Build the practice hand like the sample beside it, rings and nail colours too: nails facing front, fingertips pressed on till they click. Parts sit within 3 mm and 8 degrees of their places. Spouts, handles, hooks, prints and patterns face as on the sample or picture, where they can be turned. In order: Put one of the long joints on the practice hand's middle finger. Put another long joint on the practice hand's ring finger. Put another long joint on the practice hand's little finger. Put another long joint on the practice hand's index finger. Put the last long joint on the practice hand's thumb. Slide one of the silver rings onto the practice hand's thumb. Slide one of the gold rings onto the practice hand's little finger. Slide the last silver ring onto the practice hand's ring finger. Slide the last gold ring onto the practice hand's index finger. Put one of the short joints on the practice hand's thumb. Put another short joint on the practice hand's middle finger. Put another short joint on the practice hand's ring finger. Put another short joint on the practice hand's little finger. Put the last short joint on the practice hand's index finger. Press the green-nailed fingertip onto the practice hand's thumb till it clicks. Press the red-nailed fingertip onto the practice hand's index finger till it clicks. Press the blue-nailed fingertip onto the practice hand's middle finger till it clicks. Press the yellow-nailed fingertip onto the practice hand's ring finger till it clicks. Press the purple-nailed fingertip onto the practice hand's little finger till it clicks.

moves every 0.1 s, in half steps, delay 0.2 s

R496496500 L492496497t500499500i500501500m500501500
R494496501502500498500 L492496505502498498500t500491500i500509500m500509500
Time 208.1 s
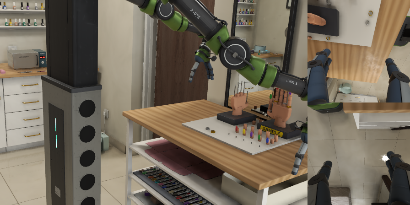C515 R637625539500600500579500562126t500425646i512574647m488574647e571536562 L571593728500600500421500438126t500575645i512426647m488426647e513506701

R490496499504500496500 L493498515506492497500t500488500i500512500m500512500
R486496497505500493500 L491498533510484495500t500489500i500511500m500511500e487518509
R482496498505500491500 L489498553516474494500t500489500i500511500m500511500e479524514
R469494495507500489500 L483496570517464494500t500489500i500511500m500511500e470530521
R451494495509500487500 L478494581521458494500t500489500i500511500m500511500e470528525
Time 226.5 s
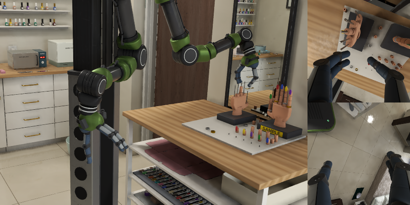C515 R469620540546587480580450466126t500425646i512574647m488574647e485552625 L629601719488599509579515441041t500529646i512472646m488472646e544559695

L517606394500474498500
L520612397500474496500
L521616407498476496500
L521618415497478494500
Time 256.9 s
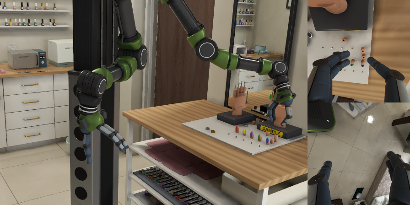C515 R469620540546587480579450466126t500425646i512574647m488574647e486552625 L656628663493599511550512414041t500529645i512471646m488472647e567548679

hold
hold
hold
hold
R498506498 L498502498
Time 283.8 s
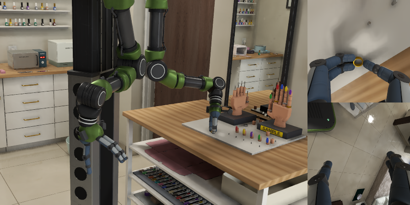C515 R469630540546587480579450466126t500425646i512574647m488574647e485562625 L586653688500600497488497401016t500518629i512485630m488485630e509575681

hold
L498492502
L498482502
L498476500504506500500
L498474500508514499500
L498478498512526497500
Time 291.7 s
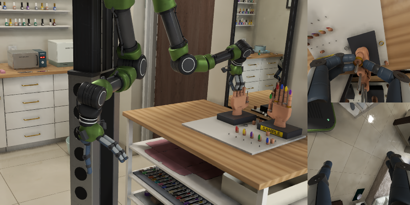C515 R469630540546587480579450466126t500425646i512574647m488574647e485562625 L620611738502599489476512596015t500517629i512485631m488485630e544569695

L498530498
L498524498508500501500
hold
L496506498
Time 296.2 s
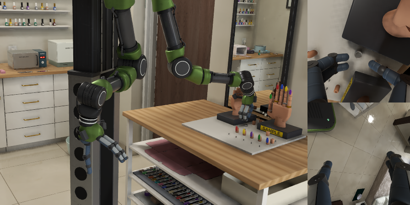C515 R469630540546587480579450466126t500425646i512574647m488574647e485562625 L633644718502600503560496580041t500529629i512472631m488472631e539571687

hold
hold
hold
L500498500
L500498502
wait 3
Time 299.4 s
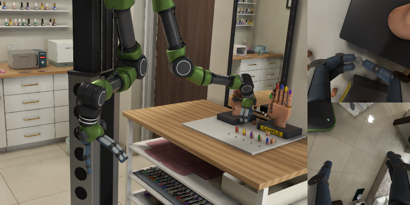C515 R469630540546587480579450466126t500425646i512574647m488574647e485562625 L634644718501600501553498585016t500517629i512485631m488485631e541571687

L499368510490452505500
L497366514490452503500
L496364519490452503500
L495364525488452503500
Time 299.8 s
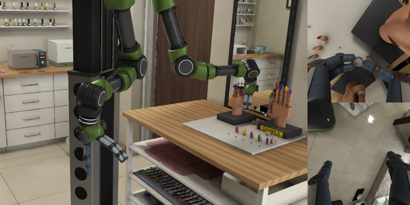C515 R469630540546587480579450466126t500425646i512574647m488574647e485562625 L634622719500600496527504596016t500517629i512485631m488485631e545569688

L491368533488452503500
L486376544488452501500
L478396557490450501500
L469422568490450501500
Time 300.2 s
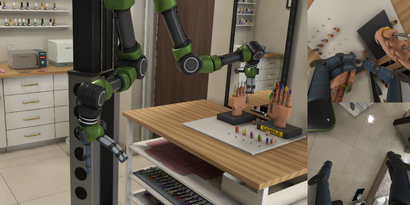C515 R469630540546587480579450466126t500425646i512574647m488574647e485562625 L633604723500600491504509599016t500517629i512485631m488485631e551566692

L461458572490450501500
L459490573492452499500
L462514562494454499500
L467524548494456499500
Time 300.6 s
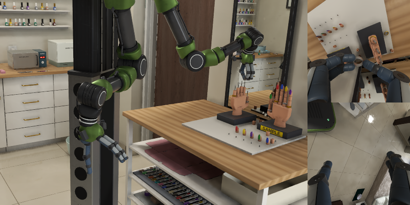C515 R469630540546587480579450466126t500425646i512574647m488574647e485562625 L629593733504599485478515596016t500517629i512485631m488485631e554564698

L477522529496464500500
L485514514498472500500
L492506505500484500500
hold
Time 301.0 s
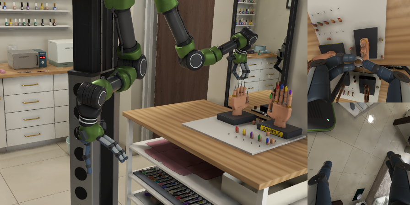C515 R469630540546587480579450466126t500425646i512574647m488574647e485562625 L625596741508598484457518588016t500517629i512485631m488485631e553564700

hold
hold
hold
hold
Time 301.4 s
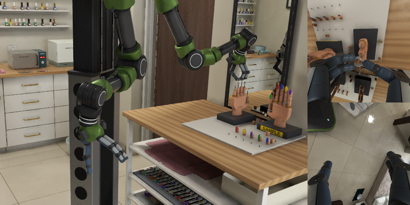C515 R469630540546587480579450466126t500425646i512574647m488574647e485562625 L624597741509598484452518586016t500517629i512485631m488485631e553564700

L498498498
L498498496
hold
hold
L496498498
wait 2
L496516502500498498500
L496534502
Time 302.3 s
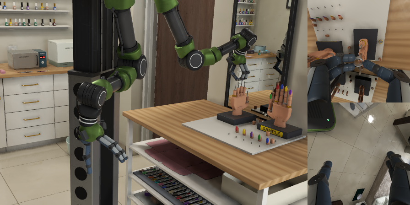C515 R469630540546587480579450466126t500425646i512574647m488574647e485562625 L624597741509598484452518586016t500517629i512485631m488485631e553564700

L494546503
L496544502
L496534502
L498524500
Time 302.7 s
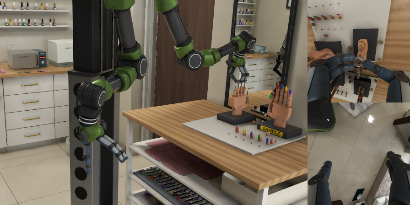C515 R469630540546587480579450466126t500425646i512574647m488574647e485562625 L624602741509598484452519586016t500517629i512485631m488485631e551565700

hold
L498506496
L497502494
L499502494
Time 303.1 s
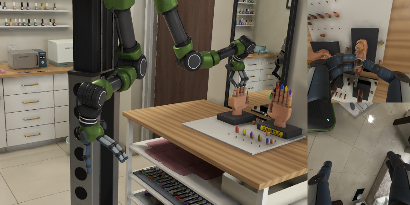C515 R469630540546587480580450466126t500425646i512574647m488574647e485562625 L624606742510598484452519585016t500517629i512485631m488485631e551565700

L499502494
L500502496
L498504498504500502500
L498506498511500505500
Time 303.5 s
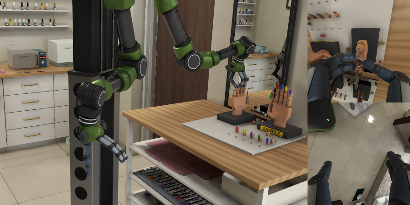C515 R469630540546587480579450466126t500425646i512574647m488574647e485562625 L624607741510598484452519586015t500517629i512485631m488485631e551565699

L498514498515500507500
L498520498517500508500
L498526498517500508500
L496530498515502509500
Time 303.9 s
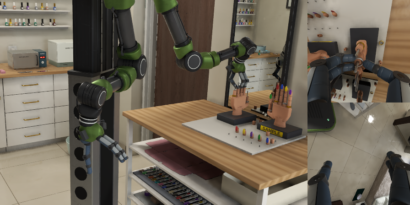C515 R469630540546587480579450466126t500425646i512574647m488574647e485562625 L625609741507599490451512586015t500517629i512485631m488485631e551565698

L498528498513500505500
L496524498508500503500
L498516500504500502500
hold
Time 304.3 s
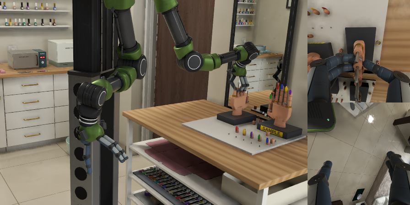C515 R469630540546587480579450466126t500425646i512574647m488574647e485562625 L624614741503600497451504587015t500517629i512485631m488485631e551566697

L498502498
hold
hold
Lt500499500
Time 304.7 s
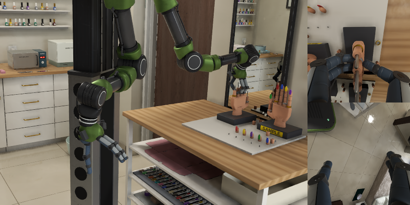C515 R469630540546587480579450466126t500425646i512574647m488574647e485562625 L624615741502600498451503587015t500517629i512485631m488485631e551566697

Lt500501500i500501500m500501500
Lt500502500i500498500m500498500
Lt500503500i500497500m500497500
Lt500504500i500495500m500495500
Lt500508500i500491500m500491500
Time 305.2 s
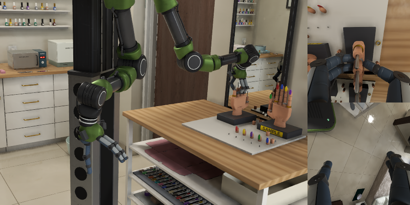C515 R469630540546587480579450466126t500425646i512574647m488574647e485562625 L624615741502600498451503587018t500519629i512484631m488484631e551566696

Lt500509500i500490500m500489500
Lt500507500i500492500
hold
hold
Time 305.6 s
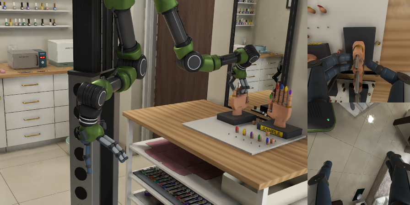C515 R469630540546587480579450466126t500425646i512574647m488574647e485562625 L624615741502600498451503587036t500527630i512475631m488474631e551566696

hold
L498496500
L498484500
L498468500498502498500
L496438504494504497500
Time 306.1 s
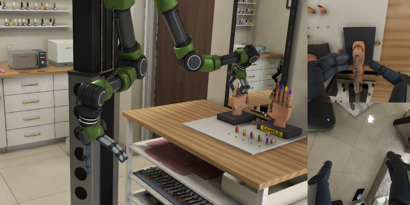C515 R469630540546587480579450466126t500425646i512574647m488574647e485562625 L624614741502600498451503587041t500529630i512472631m488471631e551566697

L493408511485510493500
L487388531479510488500
L480384560472506485500
L473404589470496485500
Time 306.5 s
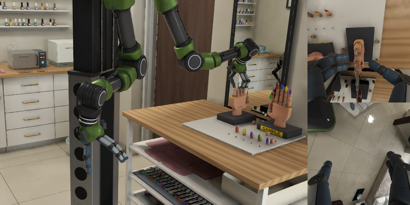C515 R469630540546587480579450466126t500425646i512574647m488574647e485562625 L624603743505600492455510589041t500529630i512472631m488471631e552565699

L469438610472480485500
L466476616476466486500
L465506612483456490500
L468524600489452491500
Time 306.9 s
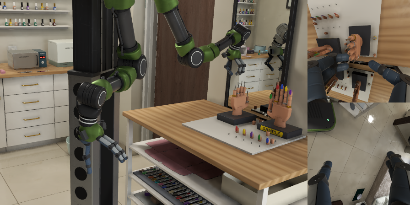C515 R469630540546587480579450466126t500425646i512574647m488574647e485562625 L620592760516596477448528581041t500529630i512472631m488471631e553561709

L471532585493450493500
L475538573495450494500
L476542563498448496500
L480542556498448498500
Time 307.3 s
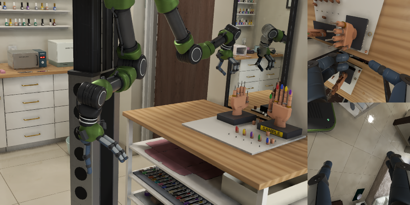C515 R469630540546587480579450466126t500425646i512574647m488574647e485562625 L616597773526594478430534563041t500529630i512472631m488471631e552559717

L479544548500448498500
L482542542500448500500
L482542538500448500500
L485538532500448500500
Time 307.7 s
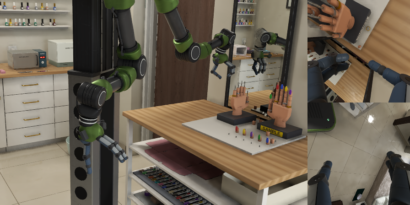C515 R469630540546587480579450466126t500425646i512574647m488574647e485562625 L613604782532594485415535540041t500529630i512472631m488471631e551558721

L485538528500448500500
L486536524502448500500
L488536519500448502500
L490534515500450502500
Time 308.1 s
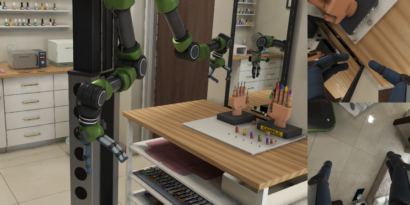C515 R469630540546587480579450466126t500425646i512574647m488574647e485562625 L611610786534594493408535518041t500529630i512472631m488471631e550557723

L489534513500448502500
L489532509500448502500
L489532507500448502500
L490530505498448504500
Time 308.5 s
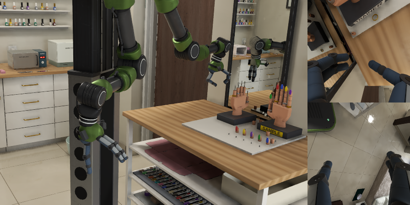C515 R469630540546587480579450466126t500425646i512574647m488574647e485562625 L610615789534594503406534492041t500529630i512472631m488471631e550557724

L492528503498450504500
L494526499498450504500
L494526497498450504500
L495524494498448502500
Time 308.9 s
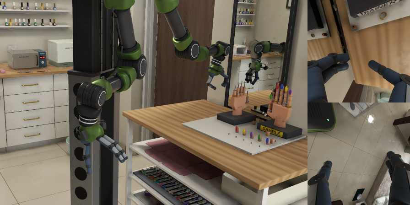C515 R469630540546587480579450466126t500425646i512574647m488574647e485562625 L609620790530595511412532466041t500529630i512472631m488471631e551556725

L495522492498448502500
L495520490498448502500
L495520490496448504500
L495516490496458502500
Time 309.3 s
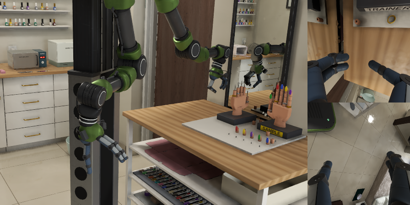C515 R469630540546587480579450466126t500425646i512574647m488574647e485562625 L608624789524595518424530442041t500529630i512472631m488471631e551555725

L497510494498472502500
hold
hold
hold
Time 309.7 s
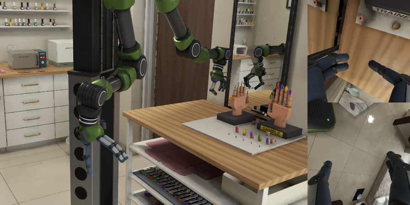C515 R469630540546587480579450466126t500425646i512574647m488574647e485562625 L608627788519596521436528428041t500529630i512472631m488471631e552555725

hold
L497504492498484500500
L497510488496470500500
L496514484496456502500
L498514484496450502500
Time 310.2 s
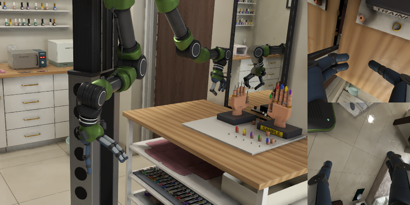C515 R469630540546587480579450466126t500425646i512574647m488574647e485562625 L608627787517596522441527424041t500529630i512472631m488471631e552555725

L498514482496448502500
L498514480494448503500
L498514480494450501500
L498512478494450501500
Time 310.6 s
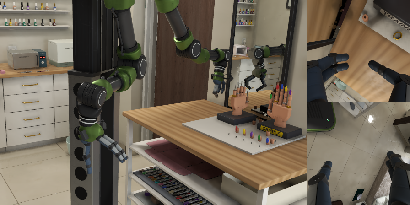C515 R469630540546587480579450466126t500425646i512574647m488574647e485562625 L608630785510597523460525412041t500529630i512472631m488471631e552555725

L500512478494450501500
L500510478494448501500
L500510476494448501500
L500510476494448499500
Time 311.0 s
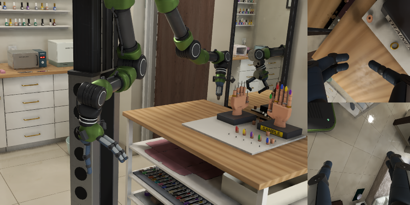C515 R469630540546587480579450466126t500425646i512574647m488574647e485562625 L608632782503598522485522404041t500529630i512472631m488471631e552555724

L499510474494448499500
L499508474494450499500
L499508474494450499500
L499506474494450497500
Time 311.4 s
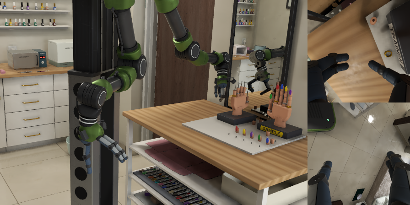C515 R469630540546587480579450466126t500425646i512574647m488574647e485562625 L608634778497598519513519403041t500529630i512472631m488471631e550557722

L501508474494448497500
L499508474494448497500
L501506474496448496500
L499506474496450496500
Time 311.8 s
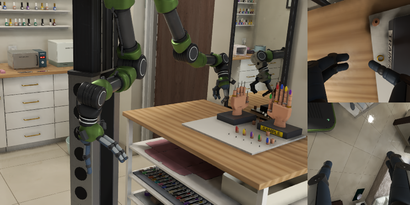C515 R469630540546587480579450466126t500425646i512574647m488574647e485562625 L609636774494599514540515410041t500529630i512472631m488471631e547560720

L501504474496450496500
L499506474493450495500
L499506474495448494500
L499506474495448494500
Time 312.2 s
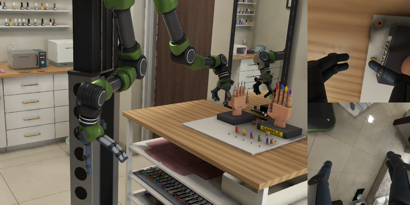C515 R469630540546587480579450466126t500425646i512574647m488574647e485562625 L609637770492599509566512426041t500529630i512472631m488471631e544563716

L500506476495448494500
L500506476495450494500
L500506476497450494500
L500506478497450494500
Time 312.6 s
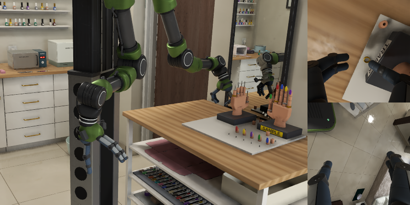C515 R469630540546587480579450466126t500425646i512574647m488574647e485562625 L609638766493600504584508447041t500529630i512472631m488471631e540566711

L500506478497448494500
L500506480499448492500
L500508480499448492500
L500508480499448492500
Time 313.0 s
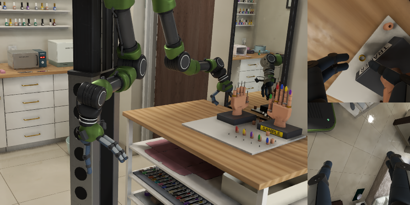C515 R469630540546587480579450466126t500425646i512574647m488574647e485562625 L610639763495600501595505469041t500529630i512472631m488471631e536569706

L500508482499450494500
L498508484499450494500
L499510488501450494500
L499512488501448492500
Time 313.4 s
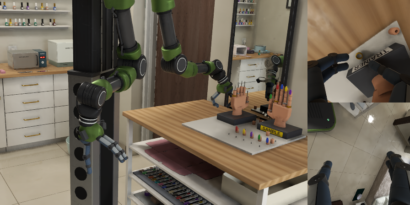C515 R469630540546587480579450466126t500425646i512574647m488574647e485562625 L610641760498600500600502496041t500529630i512472631m488471631e532571701

L499512490501450492500
L499510492501454494500
L499508494501462494500
L498506496502470496500
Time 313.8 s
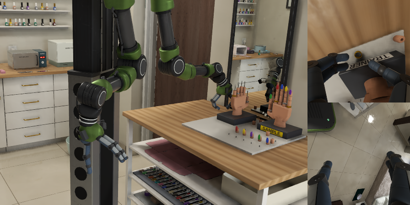C515 R469630540546587480579450466126t500425646i512574647m488574647e485562625 L610643759502600500597498524041t500529630i512472631m488471631e529572697

hold
hold
hold
hold
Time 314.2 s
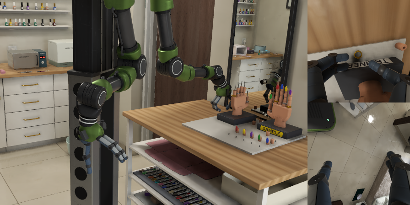C515 R469630540546587480579450466126t500425646i512574647m488574647e485562625 L610644758504600501592496539041t500529630i512472631m488471631e528573695

hold
L498516498t500495500i500505500m500505500
L500534500502500502500
L500546500t500495500i500505500m500505500
L500544500t500495500i500505500m500505500
